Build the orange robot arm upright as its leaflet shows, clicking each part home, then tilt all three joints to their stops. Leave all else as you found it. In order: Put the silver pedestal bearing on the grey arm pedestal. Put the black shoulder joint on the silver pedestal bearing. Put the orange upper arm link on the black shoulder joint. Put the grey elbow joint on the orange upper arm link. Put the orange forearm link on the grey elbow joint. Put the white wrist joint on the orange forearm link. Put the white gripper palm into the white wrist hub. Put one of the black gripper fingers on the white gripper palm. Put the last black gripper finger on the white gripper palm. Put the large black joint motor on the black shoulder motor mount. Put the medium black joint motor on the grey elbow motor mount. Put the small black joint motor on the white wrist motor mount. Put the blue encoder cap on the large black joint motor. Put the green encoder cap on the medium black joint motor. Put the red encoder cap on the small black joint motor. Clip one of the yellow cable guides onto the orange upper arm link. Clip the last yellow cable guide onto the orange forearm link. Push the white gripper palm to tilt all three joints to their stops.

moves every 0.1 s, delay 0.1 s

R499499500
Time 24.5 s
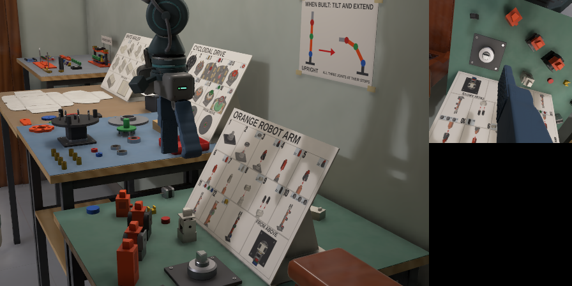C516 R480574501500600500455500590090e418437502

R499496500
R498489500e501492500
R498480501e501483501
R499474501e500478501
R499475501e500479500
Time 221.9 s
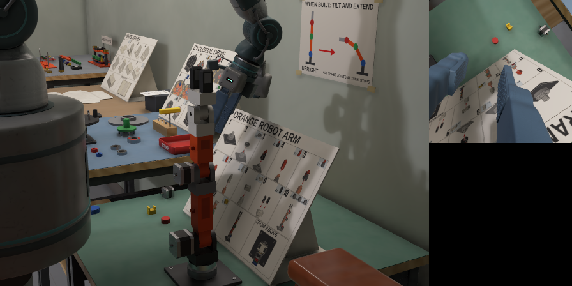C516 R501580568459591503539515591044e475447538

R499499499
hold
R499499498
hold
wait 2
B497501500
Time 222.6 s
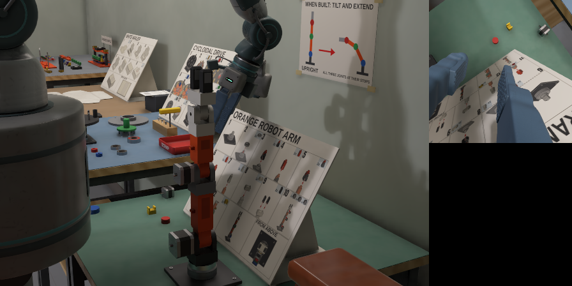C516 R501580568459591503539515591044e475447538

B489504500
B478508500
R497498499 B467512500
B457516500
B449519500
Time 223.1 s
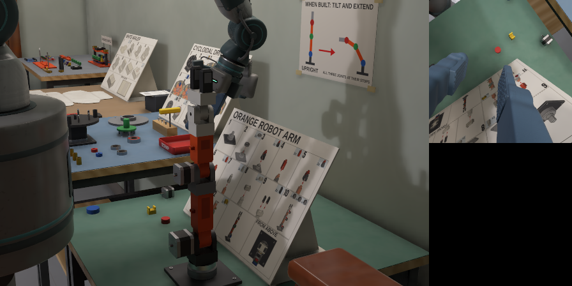C516 R490580566459591503539515591044e466447537

B443522500
B439523500
B438523500
B439522501
B443521501
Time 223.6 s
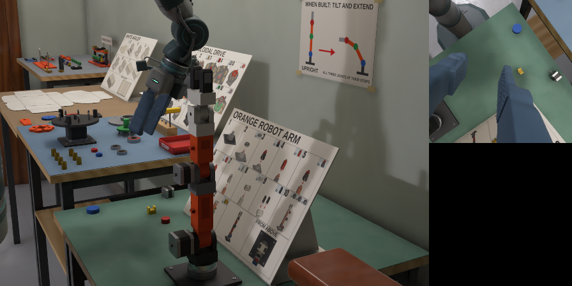C516 R457580563459591503539515591044e434447533

B450519500
B459516500
B469512500
B480507500
B491503500
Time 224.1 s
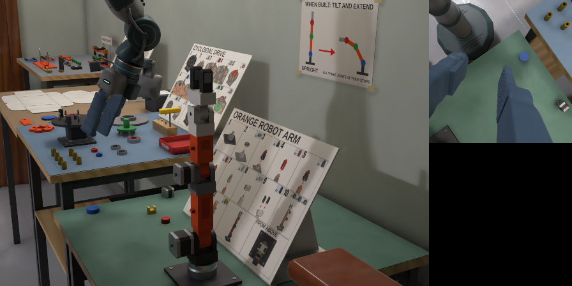C516 R433580561459591503539515591044e409448531

hold
hold
hold
hold
hold
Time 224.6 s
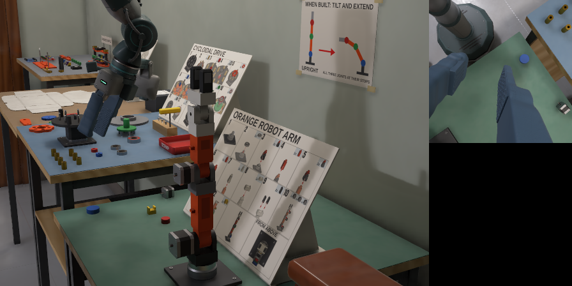C516 R432580561459591503539515591044e406447531

hold
hold
R505504507502496498500
R511509517504492495500
R518515527506488493500
R523519534507485491500
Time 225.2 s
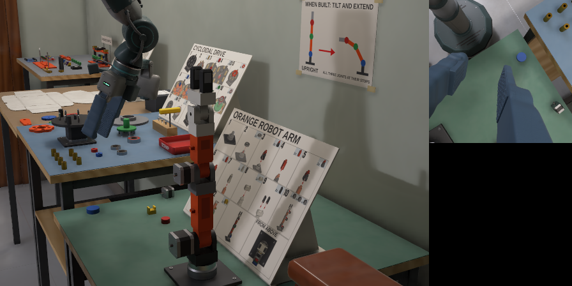C516 R435582564461592503534511593044e407449533

R526522538507483489500
R527522539507482488500
R527522539507481488500
R528522539507481488500
R528523539506481488500
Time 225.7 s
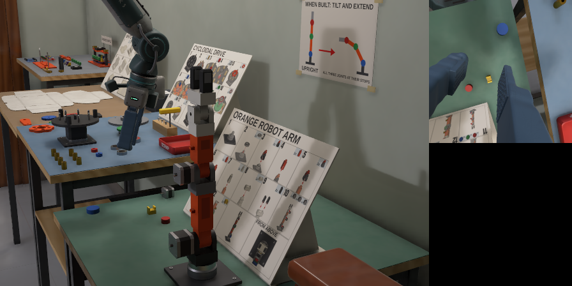C516 R449594584477597504504496600044e409462543

R528523540505481488500
R528522539504481487500
R527521538503481487500
R524519533503484489500
R520517527502487491500
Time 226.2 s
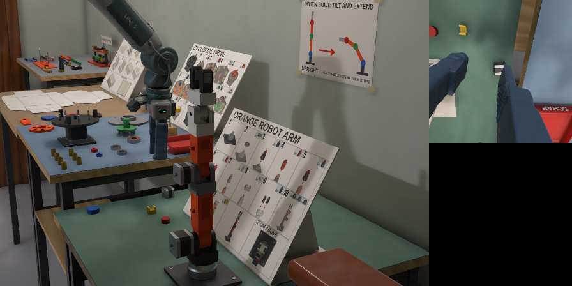C516 R464606604496600506467493594044e410481554

R512516517502491494500
R505516508502496497500
R502517501503499499500
R501516500504500501500
R499516499505500502500
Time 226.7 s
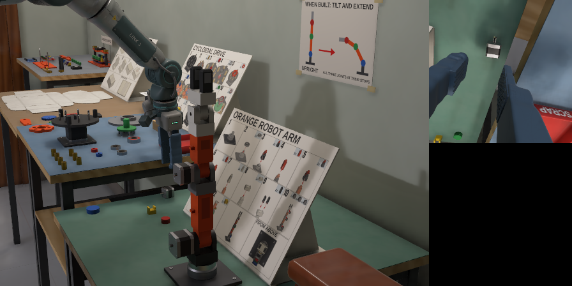C516 R470616613503600509454493589044e410494558

R499513500505500502500
R499507499
R500501499502500500500
hold
hold
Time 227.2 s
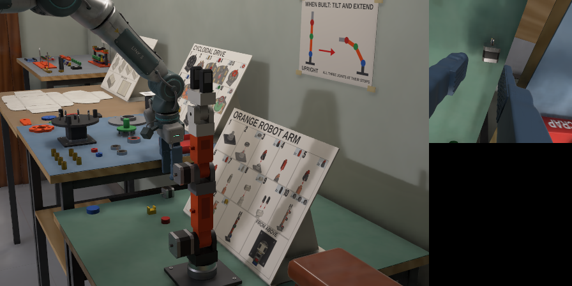C516 R470622613500599515454487588044e412499556

hold
R499498499
R499497499
hold
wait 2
R499505499502499501495
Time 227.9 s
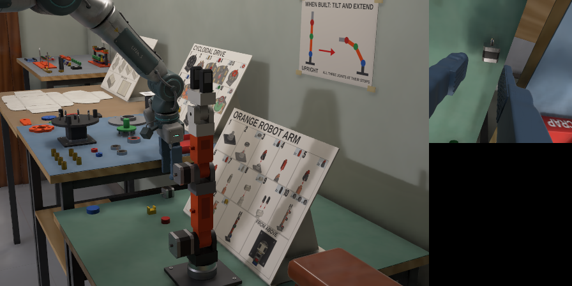C516 R470622613500599515454486588044e412498556

R499512499504499502500
R499516499504498502500
R498516500502496501500
R497515501501495500500
R497515501500496499500
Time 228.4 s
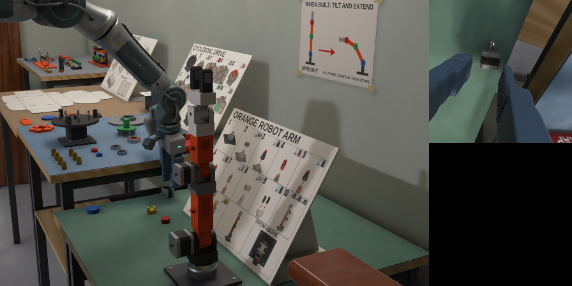C516 R469629614497598519451482585039e413505555

R498513500499496499500
R498511499498496499500
R499509498498497498500
R499507499498498498500
R499504498
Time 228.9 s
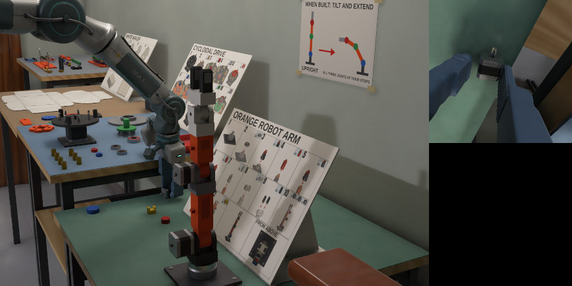C516 R469636614498599516445485582039e412513556

hold
hold
hold
R499498499500500500461
hold
hold
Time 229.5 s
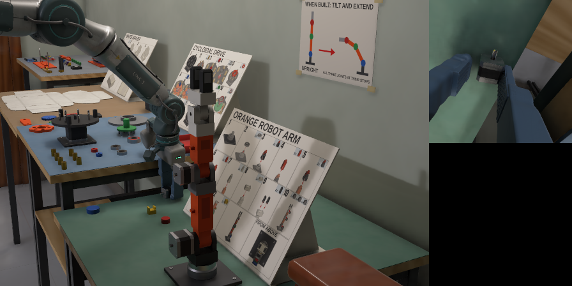C516 R469637614498599516444486582039e412515556

hold
hold
hold
R501489497502504501500
R502478496504508502500
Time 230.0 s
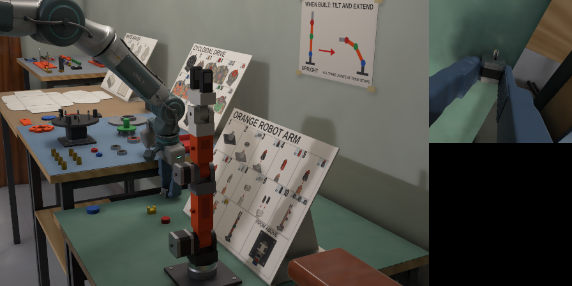C516 R469637614498599515444486582028e412515556

R503470495503508502500
R502469495500506501500
R501469497496504498500
R501469498493502496500
R500469498492501496500
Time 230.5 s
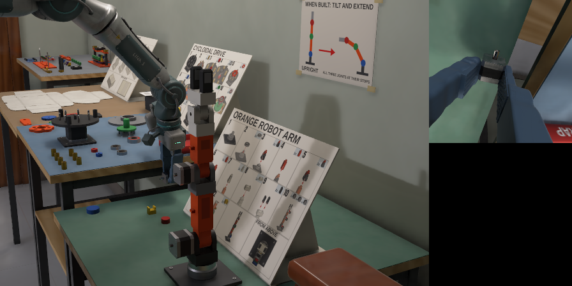C516 R470624612499598517454484588028e413500555

R500468497494501497500
R500467498496500499500
R499466499
R499470498499500500500
R499473496500502500500
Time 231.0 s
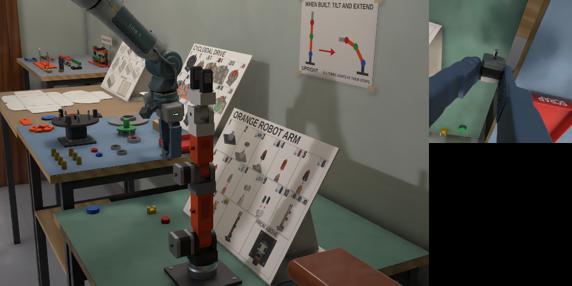C516 R471608612503600508455494589028e409487557

R500470489500507501500
R502463479500514501500
R502459468499521502500
R502459460499527503500
R503461455498530503500
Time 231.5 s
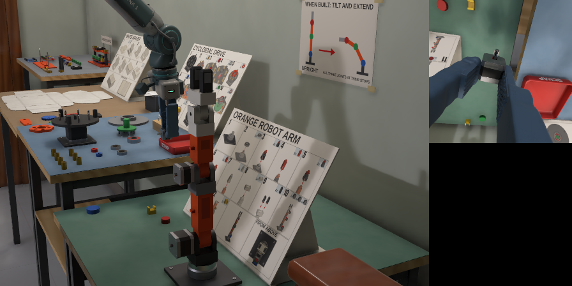C516 R471591604504600507473494596028e408471551

R503463453498532502500
R503465453498532502500
R503467452498533502500
R503468451498534502500
R503469451498534502500
